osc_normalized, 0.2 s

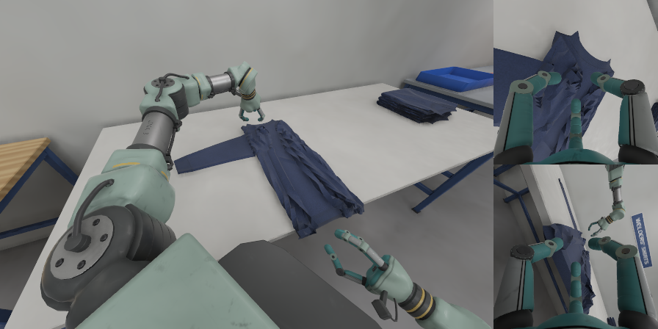R 378 -8 46, 13 99 0, 76 -10 65, 45, tips 0 -31 147, 26 15 146, -27 15 146. L 674 513 114, 48 19 -85, 73 46 51, 53, tips 0 35 147, 30 -17 146, -30 -17 146. Base. Head 41 43. Camera 88 55 487, 55 48 -68, 65 -76 0

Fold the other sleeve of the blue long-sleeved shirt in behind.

[0.000, -0.011, 0.007, 0.000, 0.000, 0.000, 0.35, 0.000, 0.000, 0.000, 0.000, 0.000, 0.000, 0.000, 0.000, 0.000, -0.006, -0.002, 0.005, 0.000, 0.000, 0.000, 0.26, 0.000, 0.000, 0.000, 0.000, 0.000, 0.000, 0.000, 0.000, 0.000, 0.000, 0.000, 0.000, 0.000, 0.000]
